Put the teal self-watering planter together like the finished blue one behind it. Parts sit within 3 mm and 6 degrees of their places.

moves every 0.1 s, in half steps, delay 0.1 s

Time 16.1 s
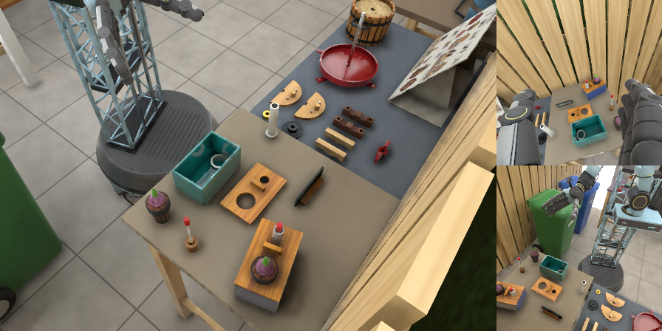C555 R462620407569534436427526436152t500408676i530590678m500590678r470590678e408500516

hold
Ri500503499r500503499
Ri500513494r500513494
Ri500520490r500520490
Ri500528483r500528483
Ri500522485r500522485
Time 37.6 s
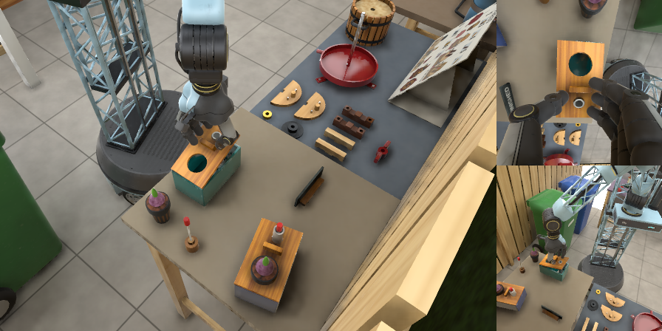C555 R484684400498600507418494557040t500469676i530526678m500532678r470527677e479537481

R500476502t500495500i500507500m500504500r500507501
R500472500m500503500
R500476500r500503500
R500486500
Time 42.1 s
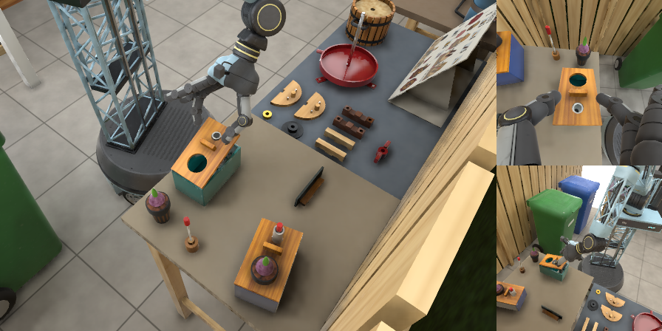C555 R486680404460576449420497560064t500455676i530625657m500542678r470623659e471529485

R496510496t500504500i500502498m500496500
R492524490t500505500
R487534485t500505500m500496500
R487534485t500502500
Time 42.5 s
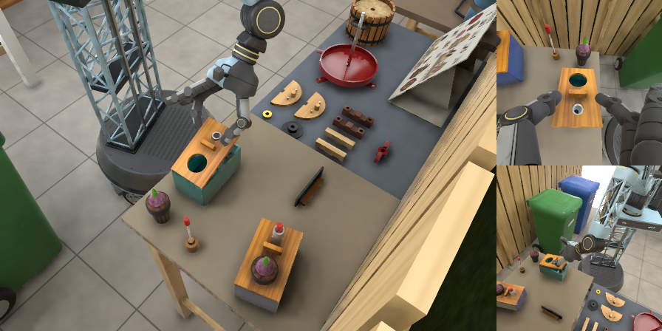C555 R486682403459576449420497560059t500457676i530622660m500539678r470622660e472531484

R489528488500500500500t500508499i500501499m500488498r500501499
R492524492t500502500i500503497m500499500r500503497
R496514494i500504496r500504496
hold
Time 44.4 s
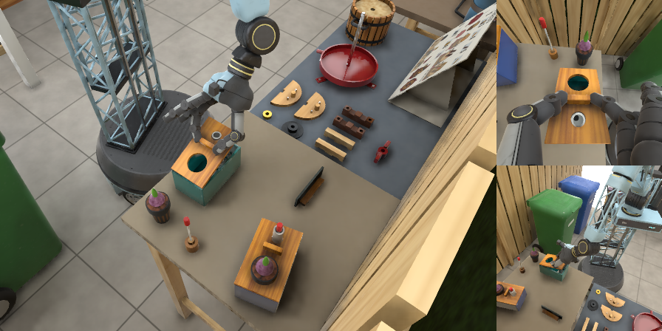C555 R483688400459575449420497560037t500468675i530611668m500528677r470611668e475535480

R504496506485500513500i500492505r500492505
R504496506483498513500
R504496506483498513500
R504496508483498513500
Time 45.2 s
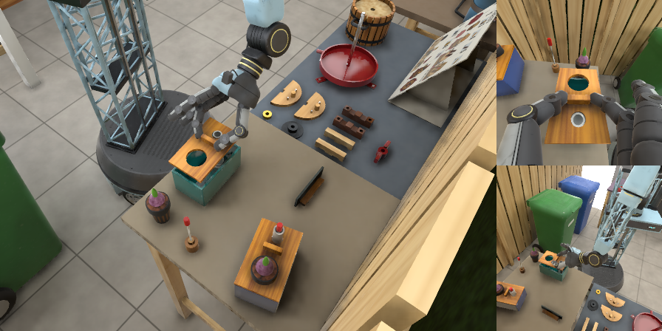C555 R485687402450556434420498559037t500468675i530600675m500528677r470600675e490543486

hold
hold
hold
hold
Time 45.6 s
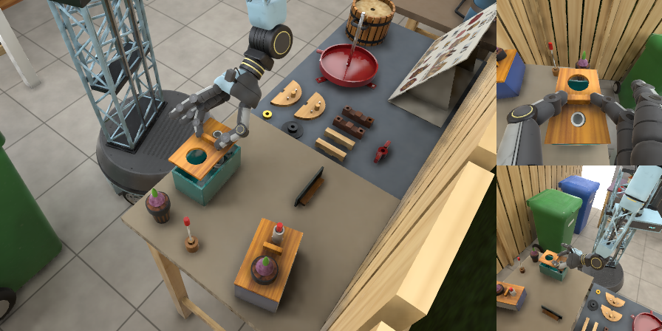C555 R485686403448552432420498560037t500468675i530600675m500528677r470600675e493544487

R502520500498500502500
R500540500
R500548500
R500538500
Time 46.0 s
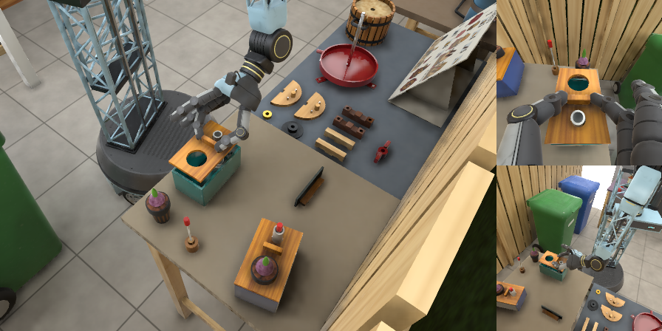C555 R485690403448551431420498560037t500468675i530600675m500528677r470600675e495548486

R498526500
R500520500
R500510500
hold
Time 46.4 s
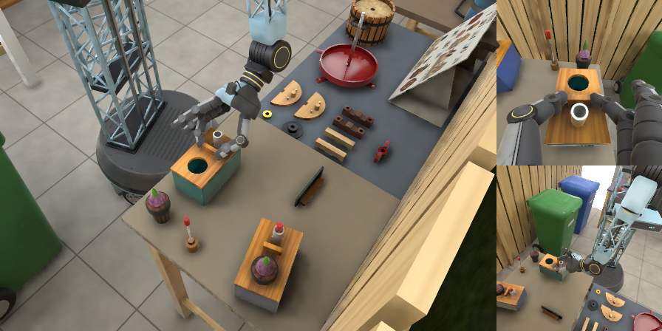C555 R485697403448550431420498560037t500468675i530600675m500528677r470600675e498553484

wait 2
Rt500517495m500474491
R500500500t500506499m500491498
Rt500499500m500500501
Rm500501500
Rt500499500
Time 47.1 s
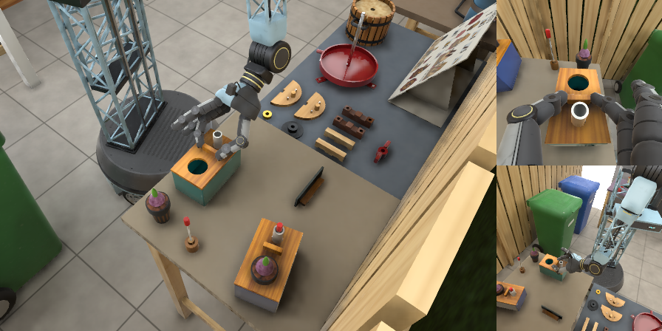C555 R485697403448550431420498560040t500467675i530600675m500530678r470600675e498553484

Rt500499500m500500499
Rt500497500m500502500
Rt500496500m500503500
hold
Rt500498500i500509494m500503500r500509494
R500498500i500514491r500514491
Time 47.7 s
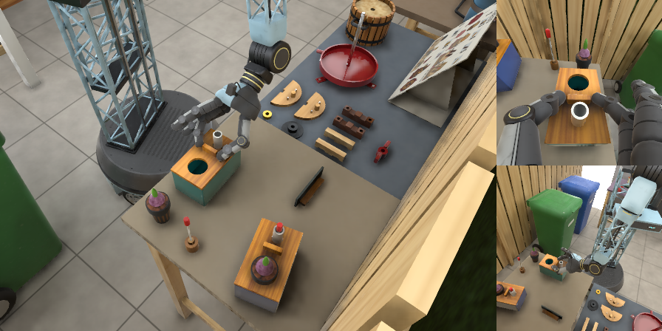C555 R485697403448550431420498560048t500463675i530600675m500534678r470600675e498553484

R500484500t500496500i500519487m500505500r500519487
R498468498500498500500t500493500i500516489m500508500r500516489
R486458491500494498500t500490500i500511491m500511500r500511491
R469460479502488498500t500488500i500506495m500512500r500506495
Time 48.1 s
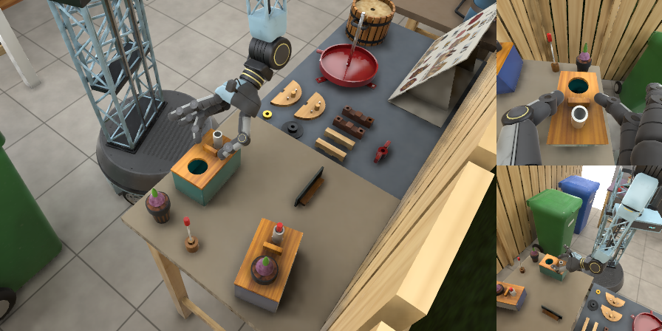C555 R485693402448550431419498559058t500458675i530620661m500540678r470620661e497551485

R444474460506480498500m500509500r500504497
R428492447508474496500i500502498
R419506443508472496500i500501499e455482472
R424514445508470496500e454490464
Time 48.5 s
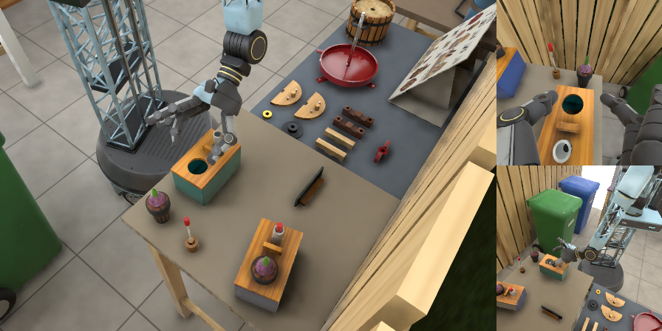C555 R474689394460554426412498547078t500449675i530624658m500550678r470624658e488543484

R428522449508472496500r500502498
R428530449508474496500r500502498
R440534459508478496500
R463534474506484498500
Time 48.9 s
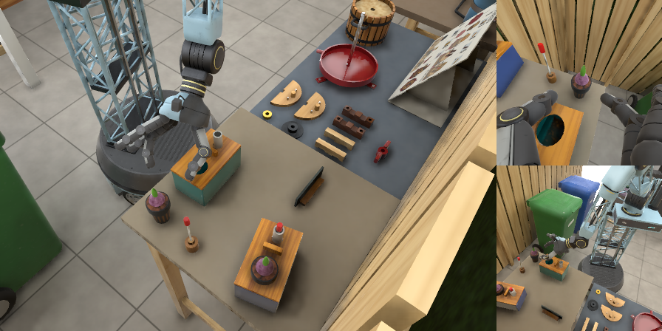C555 R460694383475559423405498530079t500448675i530625657m500550678r470623659e478543474

R483524489r500503497
hold
hold
hold
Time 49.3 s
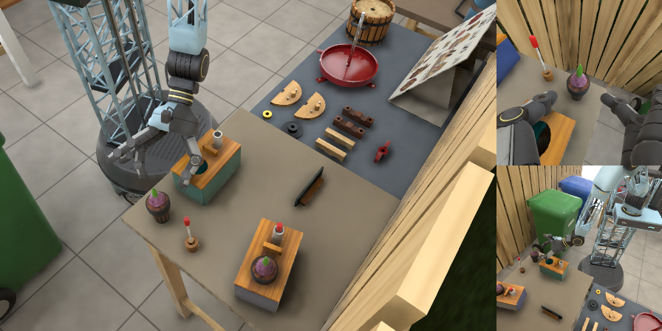C555 R457698380479560423403498525079t500448675i530625657m500550678r470623659e473545468

hold
R495512482t500502500m500498500r500502498
R490522462t500505500m500495500
R488530450
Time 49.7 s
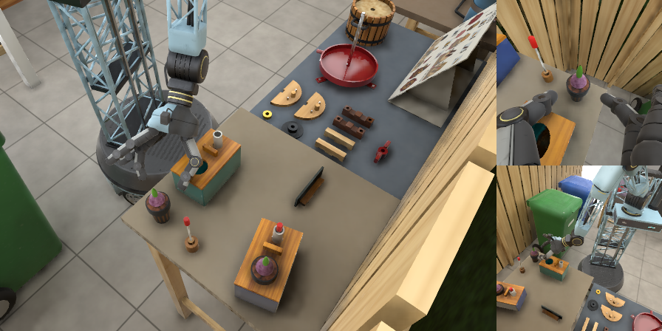C555 R456699378479560423403498525077t500449675i530625657m500549678r470622659e473546467

R490530450t500505500m500495500
R490522462i500499501m500496500
R491516472t500501500i500501500m500499500
R495508486t500502500i500500501m500497500
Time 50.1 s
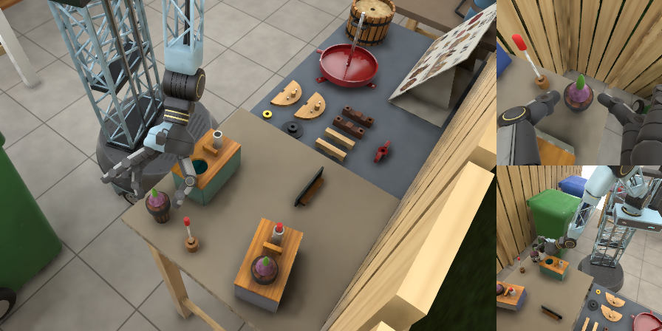C555 R454704370479560423403498525068t500453675i530624657m500544678r470621660e471553461

Rt500501500i500500499m500499500r500504496
Ri500499500
Rt500501500i500501499m500499500r500503497
Rt500505500m500495500
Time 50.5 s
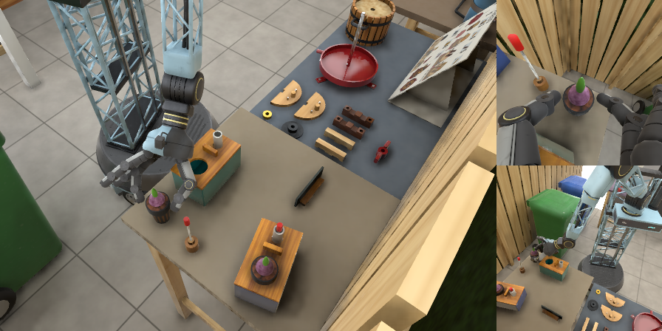C555 R454705368479560423403498525065t500454676i530624657m500543678r470621660e471554460

Rt500508500
Rt500505500m500495500
Rt500505500m500495500
Rt500505500m500495500
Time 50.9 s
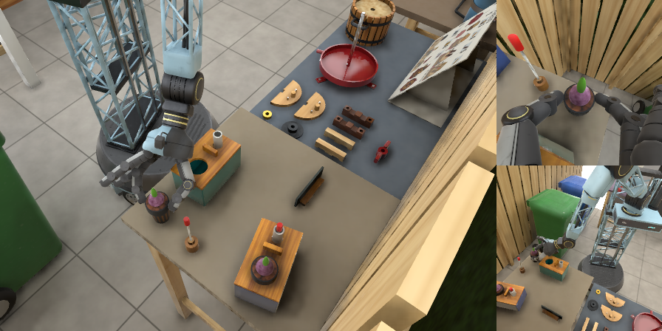C555 R454705368479560423403498525055t500460676i530625657m500538678r470621661e471554460

Rt500502500m500497500
Rt500505499i500496504m500492498r500501499
Rt500508498i500493506m500486496r500497502
Rt500509498i500493506m500485496r500494505
Rt500510498i500492506m500484497r500493505
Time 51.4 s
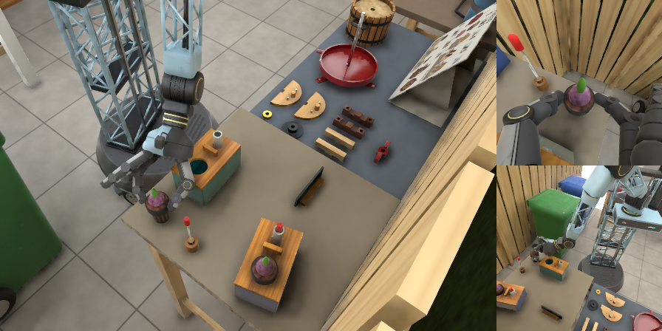C555 R454705368479560423403498525051t500461676i530620661m500536678r470616664e471554460

Ri500492506m500485497r500495503
R500496500i500492506r500496503
R500482500i500492505r500493504
R502460502i500492505r500493504
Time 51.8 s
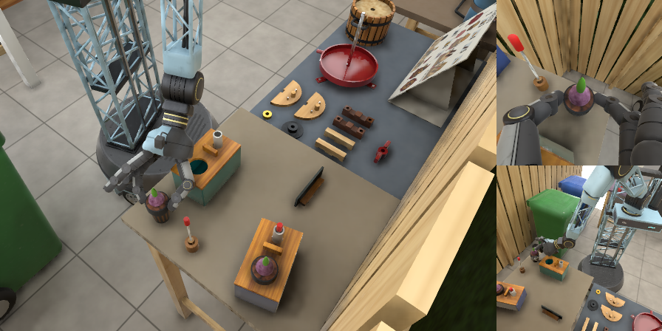C555 R454705368479560423403498525051t500461676i530612667m500536678r470610668e471554460

R506432506i500492505r500496502
R513412513498502500500i500492505r500495502
R525406525i500492504r500495503
R538408536500504500500
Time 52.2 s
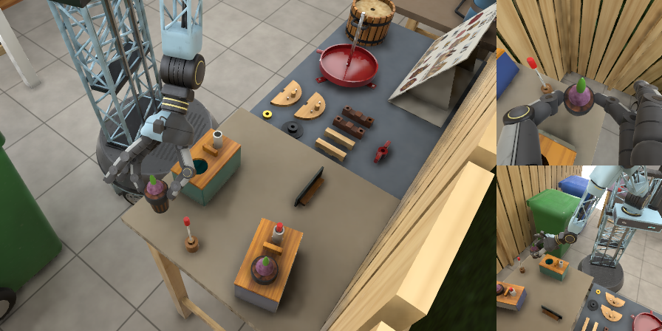C555 R455691370479560423403498525051t500461676i530602673m500536678r470602673e470545467

R550420550r500495502
R561432559500504500500i500497501r500498501
R565452565500504500500
R567468565500504500500i500498501r500497501
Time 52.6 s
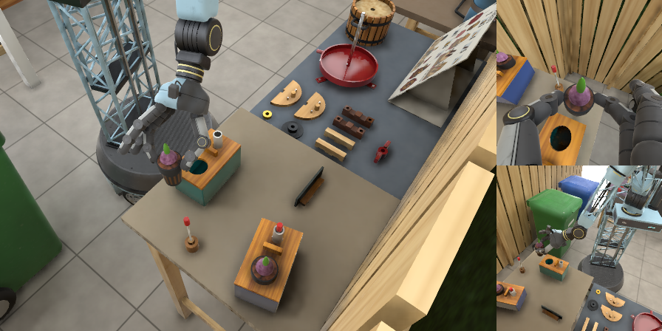C555 R464677379478560423404498527051t500461676i530597675m500536678r470597675e473532483

R559496558500504500500r500498501
R546516544
R527532525r500499500
R513534511
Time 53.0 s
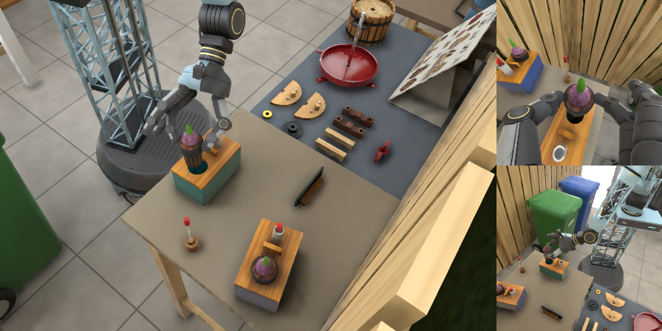C555 R476676391476560424404499529051t500461676i530595676m500536678r470596676e479529492

R502524504
hold
hold
hold
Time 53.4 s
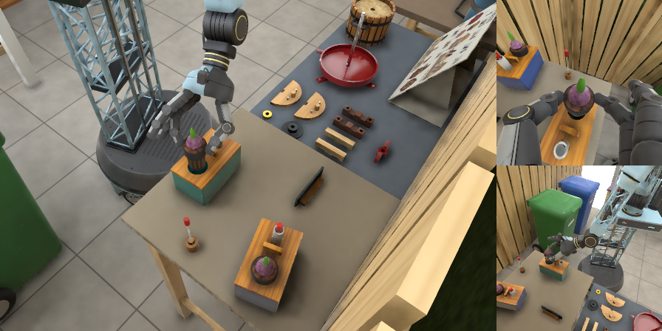C555 R477680392476560424404499529051t500461676i530595676m500536678r470594676e482532491

R500516500
R500534500
R500554500
R502562500
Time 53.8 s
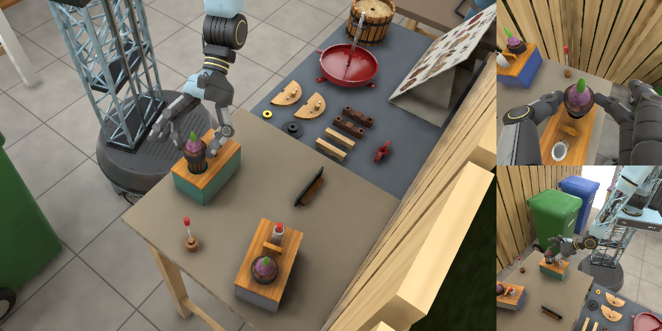C555 R477684392476560424404499529051t500461676i530595676m500536678r470595676e483534489

R500558500502500502500
R500544500
R500530500500500500500
R500522502
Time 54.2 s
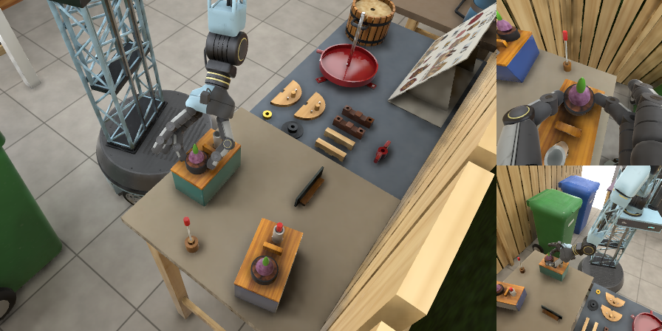C555 R477694392475561424404497529051t500461676i530595676m500536678r470595676e488543483

hold
R500504500
hold
hold
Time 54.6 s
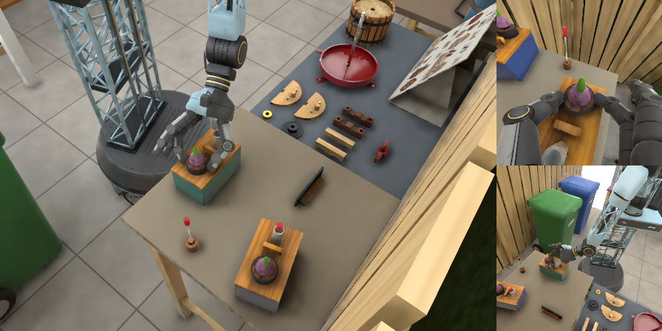C555 R477697392476560424404498529051t500461676i530595676m500536678r470595676e489545481

hold
Rt500505499m500492499
Rt500501500m500499500
Rt500499500m500501500
Rt500499500
Rt500499500m500501500
Rt500498500
Rt500494500i500502499m500505500r500502499
Rt500493500i500515492m500506500r500515492
Rt500492500i500519489m500504500r500517491
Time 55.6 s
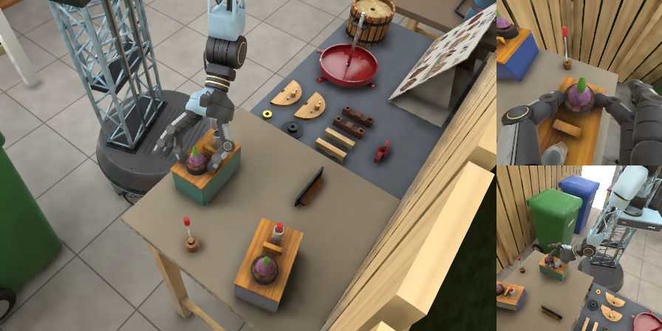C555 R477697392476560424404498529056t500459675i530595676m500539678r470595676e488545481

Rt500493501i500522486r500516490
R500492500t500492501i500515489m500502500r500515490
R500476498500498500500i500511492r500513490
R497464486500492502500t500504500i500507494m500496500r500510492
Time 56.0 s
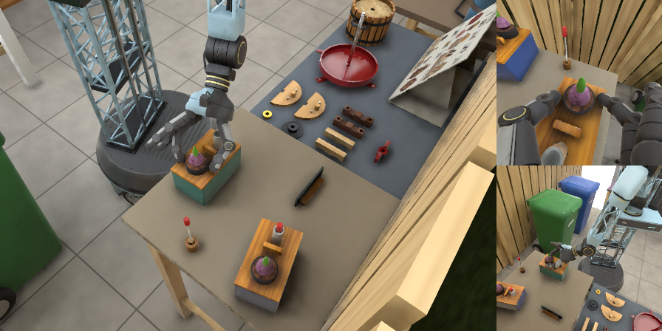C555 R477697392476560424404498529067t500452676i530618663m500543678r470614665e488545481

R493464466498484502500t500511500m500492500r500504496
R488470448496474502500t500512500m500489500
R485478437496466500500t500511500m500488500
R483480437494460500500t500511500m500495500
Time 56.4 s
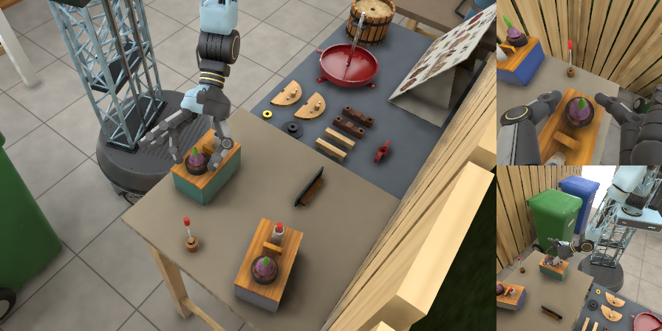C555 R476690386483559421402497520056t500458676i530624657m500537678r470620661e482540481

R483482437494458500500t500506500m500495500
R485484437494458500500t500506500
R485486435494458498500t500503499i500499501m500495499r500504496
R485486433494458498500t500502500i500500501m500499500r500505496
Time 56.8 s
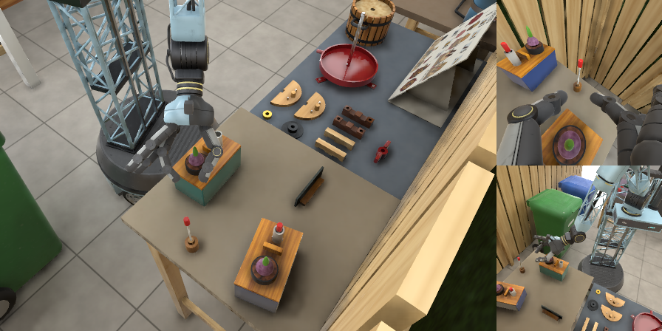C555 R474686373504556417400496493040t500467676i530625657m500530678r470620661e467539471

R483484429494458496500e400508448
R485484433494464496500t500501500e410510456
R488486444496472498500r500504496
R492490460498482498500
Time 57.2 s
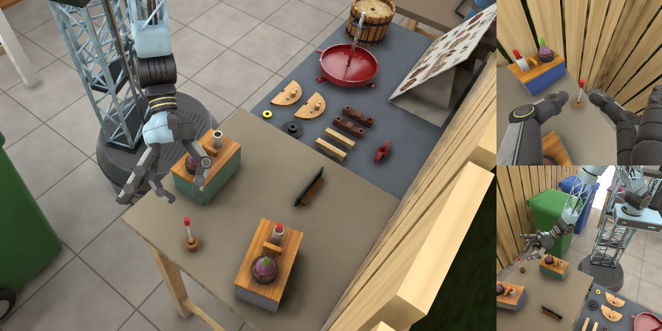C555 R471683359526552419406496467036t500469676i530624658m500528678r470622659e449540461

Ri500501499
Rr500504496
R500500502
Ri500502498r500503497
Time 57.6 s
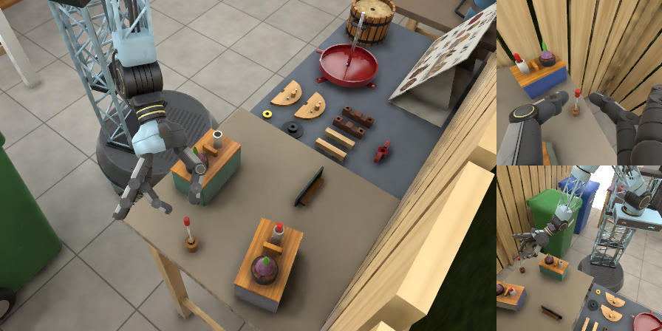C555 R470682354533551421408497460036t500469676i530623658m500528678r470622660e443541458

R500502498t500502500i500502498m500499500
R506510490t500505500m500495500
R509520482t500505500i500502498
R511528476t500505500m500495500
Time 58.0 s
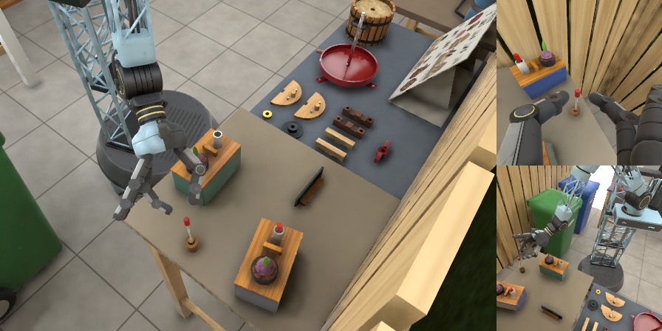C555 R471682353533551421408497460033t500470676i530623659m500527678r470621660e443542457

R511528476498500500500t500501500i500502498m500499500
R509522480t500504499i500501499m500494498r500503498
R507516486t500503500i500503498m500498500r500504496
R504510492t500505500m500496500
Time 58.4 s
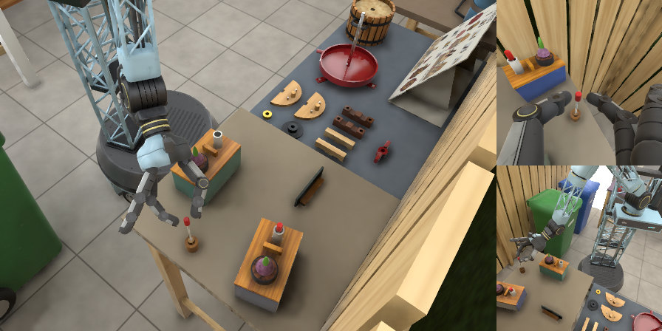C555 R473688349533551420408497460025t500474676i530622660m500523678r470621660e444548453

R502506496t500504500m500497501
Rt500505500m500496500
Rt500505500m500496500
Rm500495500
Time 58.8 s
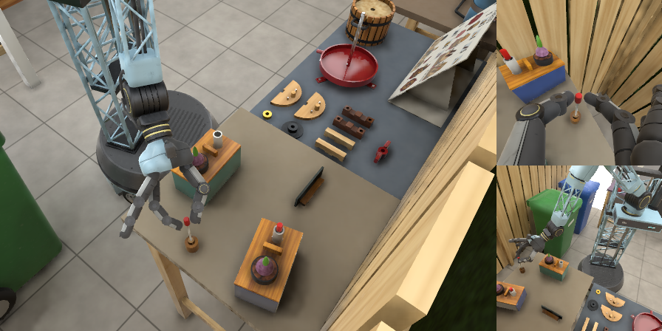C555 R473689347533551420408497460016t500479676i530624657m500518678r470625657e445549452

Rt500505500
Rt500501500m500499500
R500498500t500503499i500498502m500495498r500498502
R500484500t500506497i500493506m500489495r500494505
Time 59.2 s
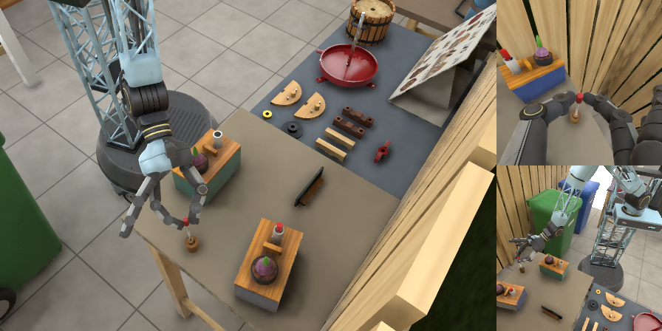C555 R473689347533551420408497460010t500483676i530624657m500516678r470625657e445549452

R500468502t500509496i500493506m500485494r500493506
R500456502i500492506m500487494r500492506
R500452504t500509497i500492506m500486495r500492506
R502442508i500492506r500492506
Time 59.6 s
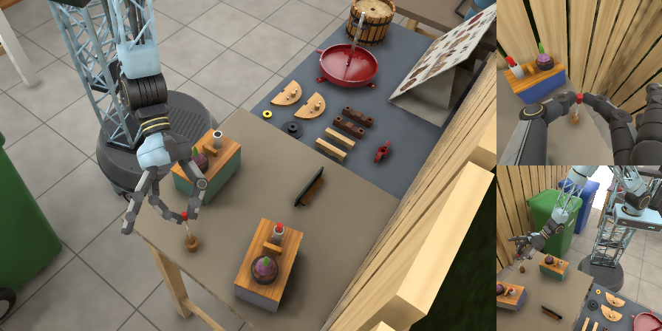C555 R473683348533551420408497460007t500484675i530616664m500514677r470617663e444545454

R505430518i500492505r500492505
R510420542i500492505r500492505e501434562
R517418563i500492505r500492505
R522426583i500492505r500492505
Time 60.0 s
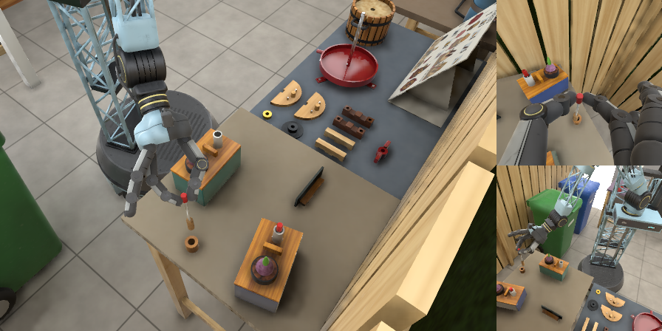C555 R474671351533551420408497460007t500484676i530608669m500514678r470608669e442535463

R522436593i500492505r500492505
R522446599i500494503r500492504
R526452601502502500500
R526456603
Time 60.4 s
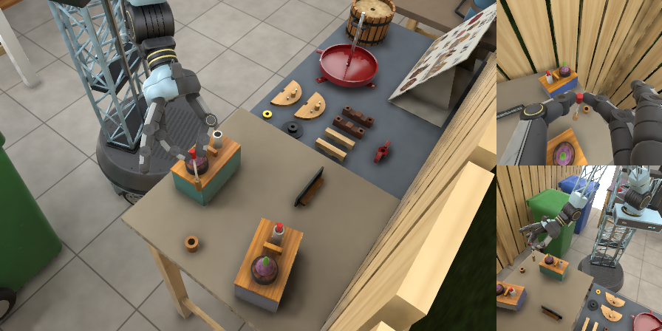C555 R479656372533551420408496460007t500484676i530598675m500514678r470598675e443521480

R527460605i500498501r500498501
R525466607
R527472607
R526488601
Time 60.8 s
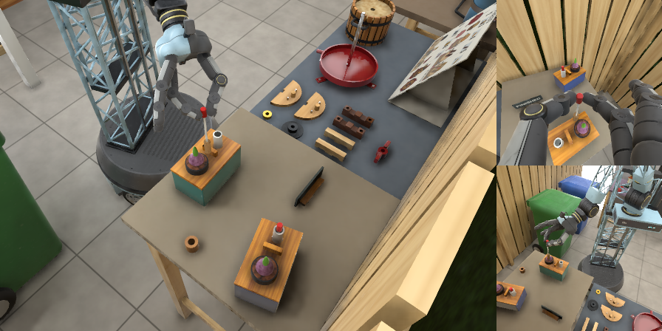C555 R484648393532551420408497461007t500484676i530596676m500514678r470595676e444511497

R524506589
R515522559
R509530532
R502524510500502500500
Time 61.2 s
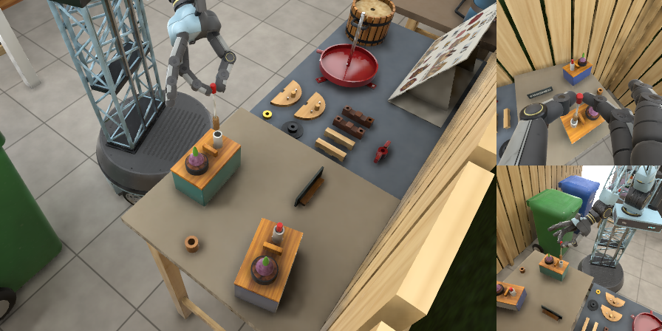C555 R487649408532551420408497461007t500484676i530596676m500514678r470595676e446507506

hold
R500502500
hold
hold
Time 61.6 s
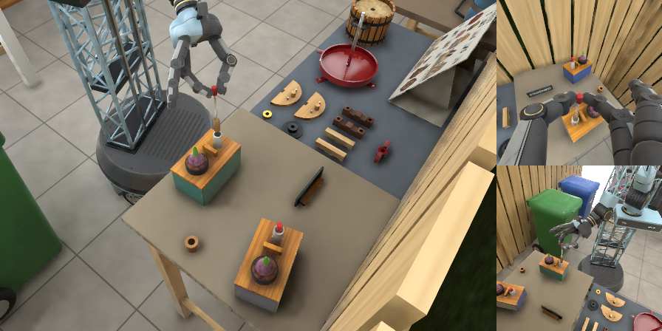C555 R488652409531551420408497462007t500484676i530596676m500514678r470595676e448509503

hold
R500512498
R502526496500500502500
R502540496
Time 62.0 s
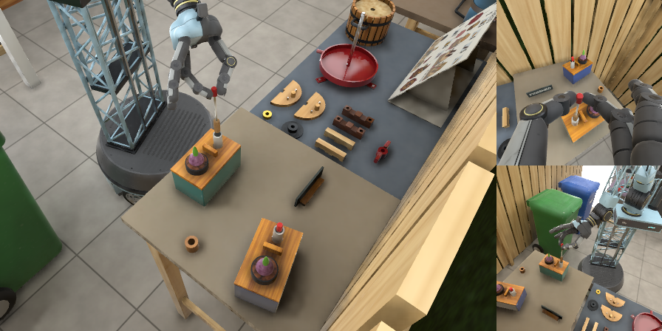C555 R488654409531551420408497462007t500484676i530596676m500514678r470595676e448509503

R502546498e536530460
R500560500
R502574500
R500584500
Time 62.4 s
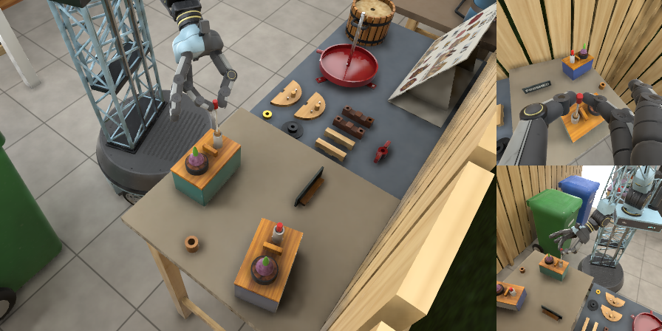C555 R488664409531551420408496462007t500484676i530596676m500514678r470595676e455515495

R500582500
R500576500
R500570500
R498552502
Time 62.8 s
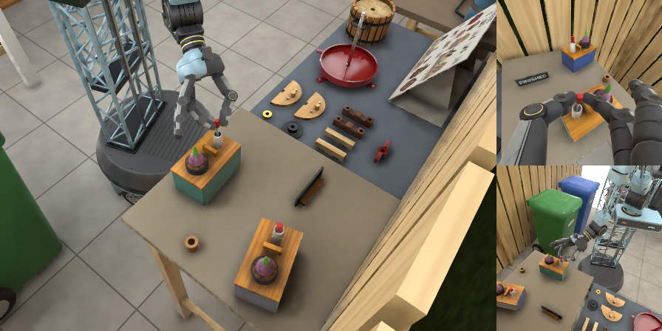C555 R488680409531551420408496462007t500484676i530596676m500514678r470595676e464528481

R498532502
R500514502
hold
hold
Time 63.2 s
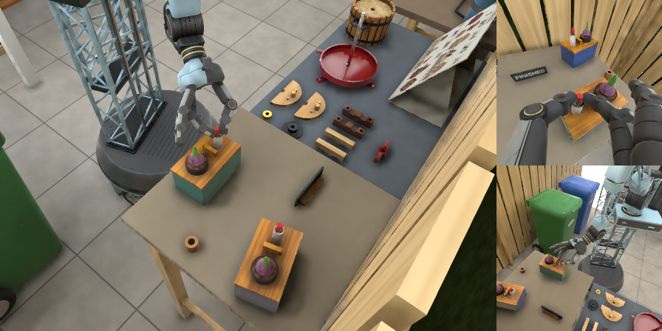C555 R488687409531551420408496462007t500484676i530596676m500514678r470595676e468535474

hold
Rt500507497m500490496
Rt500502499m500496499
Rt500499500m500501500
hold
Rt500499500m500501500
Rt500499500
Rt500497500m500503500
Rt500495500m500504500
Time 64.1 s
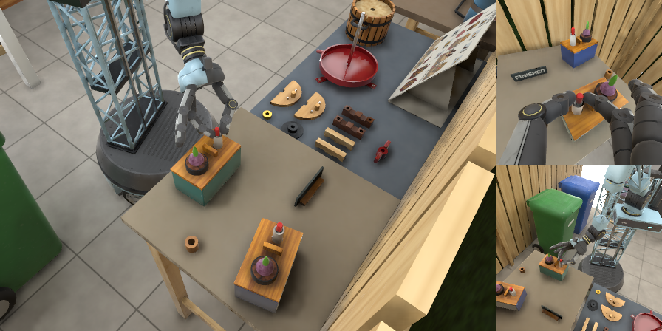C555 R488687409531551420408496462011t500482676i530596676m500516678r470595676e468535474

Rt500496500i500502499r500502499
Ri500515491r500515492
R500496500i500520488r500519489
R500484500t500498500i500522486m500502500r500519488
